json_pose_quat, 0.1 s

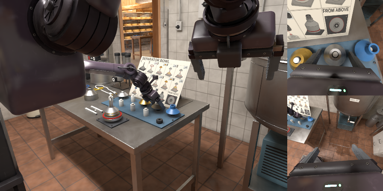R 272 -421 1154, 66 15 -73, 30 -95 8, 110. L 698 141 799, 54 -12 -83, -23 -97 0, 90. Base. Camera -118 -564 1250, 66 67 -34, 70 -71 -4
{"right": {"position": [0.272, -0.421, 1.154], "rotation": [0.019, -0.917, -0.156, -0.365], "gripper": 0.110}, "left": {"position": [0.698, 0.141, 0.799], "rotation": [0.032, 0.951, -0.111, 0.286], "gripper": 0.090}, "base": [0.000, 0.000, 0.000]}

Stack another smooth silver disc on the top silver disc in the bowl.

{"right": {"rotation": [0.018, -0.918, -0.157, -0.365]}, "left": {"rotation": [0.033, 0.951, -0.110, 0.287], "gripper": 0.073}}
